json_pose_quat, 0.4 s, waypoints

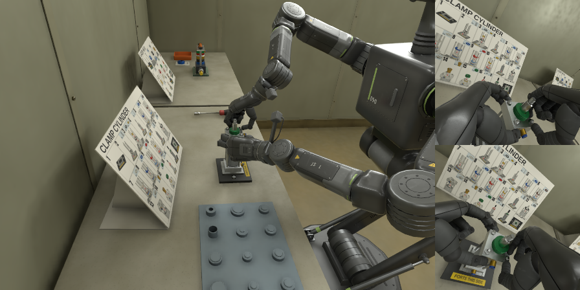R 523 -59 149, 0 1 -100, 98 -21 0, 5, tips 18 32 106, 18 61 107, 6 43 74, -10 40 66, -21 39 60. L 543 -10 146, 0 -94 -34, -100 0 0, 52, tips 15 -14 124, 24 -80 125, 6 -81 125, -10 -42 56, -22 -42 51. Base. Camera 683 778 614, -9 -85 -53, -100 9 2
{"right": {"position": [0.523, -0.059, 0.149], "rotation": [0.002, -0.777, -0.629, -0.004], "gripper": 0.005, "thumb": [0.018, 0.032, 0.106], "index": [0.018, 0.061, 0.107], "middle": [0.006, 0.043, 0.074], "ring": [-0.010, 0.040, 0.066], "little": [-0.021, 0.039, 0.060]}, "left": {"position": [0.543, -0.010, 0.146], "rotation": [0.406, 0.581, -0.579, 0.404], "gripper": 0.052, "thumb": [0.015, -0.014, 0.124], "index": [0.024, -0.080, 0.125], "middle": [0.006, -0.081, 0.125], "ring": [-0.010, -0.042, 0.056], "little": [-0.022, -0.042, 0.051]}, "base": [0.000, 0.000, 0.000]}

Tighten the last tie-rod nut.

{"right": {"position": [0.522, -0.059, 0.148], "rotation": [0.002, -0.777, -0.629, -0.003], "gripper": 0.000, "thumb": [0.018, 0.037, 0.106], "index": [0.019, 0.057, 0.107], "middle": [0.006, 0.044, 0.074], "little": [-0.021, 0.039, 0.059]}, "left": {"position": [0.543, -0.011, 0.146], "rotation": [0.408, 0.579, -0.578, 0.406], "gripper": 0.038, "thumb": [0.018, -0.048, 0.115], "index": [0.022, -0.061, 0.122], "middle": [0.006, -0.062, 0.120], "ring": [-0.010, -0.042, 0.057], "little": [-0.021, -0.041, 0.051]}, "base": [0.001, 0.000, 0.000]}
